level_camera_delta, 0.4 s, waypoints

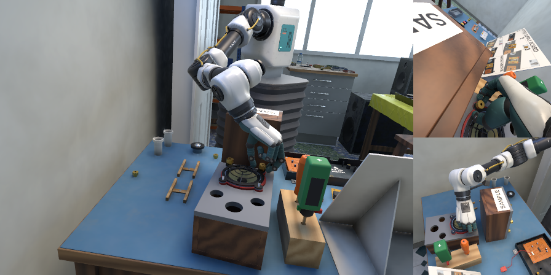R 165 321 653, 0 100 0, 96 1 -28, 25, tips 18 26 125, 24 66 125, 6 66 125, -10 40 66, -22 39 59. Base. Camera 456, 2 36 93, 100 -7 0

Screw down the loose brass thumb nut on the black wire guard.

R501500498500454500498t494502500i500501500m500499500r500500501l500500499 B500500500
